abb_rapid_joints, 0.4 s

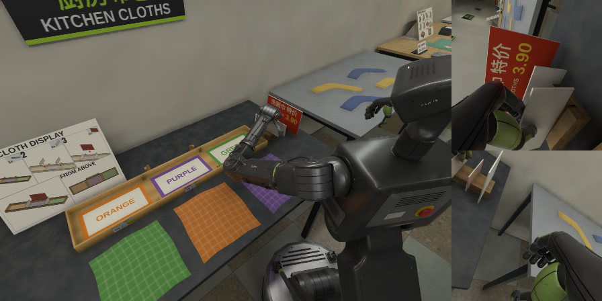R joints 101 79 -82 132 -100 75 -136, 397 -271 204, 0 1 -100, 98 19 0, 51, tips 14 14 124, 21 80 125, 4 80 125, -12 81 122, -27 83 110. L joints 53 32 -46 94 44 -59 -31, 625 132 88, 57 20 -80, -42 90 -7, 0, tips 15 -37 124, 20 -51 126, 4 -51 125, -13 -50 122, -28 -49 109. Torso joints 352. Base. Camera -306 500 764, 74 -11 -66, -16 -99 -2
T_ROB_R: MoveAbsJ [101.5,79.4,-81.5,132.1,-99.8,75.5,-136.0], vmax, fine, tool0;
T_ROB_R: g_MoveTo 51.5;
T_ROB_R: Set_thumb [14.5,13.8,124.3];
T_ROB_R: Set_index [21.0,80.2,125.3];
T_ROB_R: Set_middle [4.0,80.4,125.3];
T_ROB_R: Set_ring [-12.4,81.0,121.7];
T_ROB_R: Set_little [-27.4,83.3,109.6];
T_ROB_L: MoveAbsJ [52.5,32.1,-46.4,94.4,43.8,-58.8,-30.8], vmax, fine, tool0;
T_ROB_L: g_MoveTo 0.0;
T_ROB_L: Set_thumb [15.4,-37.5,124.0];
T_ROB_L: Set_index [20.1,-51.5,125.6];
T_ROB_L: Set_middle [3.6,-51.3,124.7];
T_ROB_L: Set_ring [-12.6,-50.1,122.2];
T_ROB_L: Set_little [-28.0,-49.1,109.3];
Set_torso [352.4];
Set_base [0.0,0.0,0.0];

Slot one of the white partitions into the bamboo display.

T_ROB_R: MoveAbsJ [101.5,79.4,-81.5,132.2,-99.9,75.5,-136.0], vmax, fine, tool0;
T_ROB_R: Set_thumb [14.6,13.6,124.3];
T_ROB_R: Set_index [21.0,80.8,125.2];
T_ROB_R: Set_middle [4.1,80.6,125.0];
T_ROB_R: Set_ring [-12.5,81.3,121.7];
T_ROB_L: MoveAbsJ [51.7,42.8,-41.4,103.1,52.6,-61.6,-33.3], vmax, fine, tool0;
T_ROB_L: Set_thumb [17.3,-55.7,116.7];
T_ROB_L: Set_index [19.9,-40.4,121.2];
T_ROB_L: Set_middle [3.9,-48.0,123.2];
T_ROB_L: Set_ring [-11.9,-46.5,120.7];
T_ROB_L: Set_little [-27.9,-49.0,109.3];
Set_base [0.1,0.2,0.0];
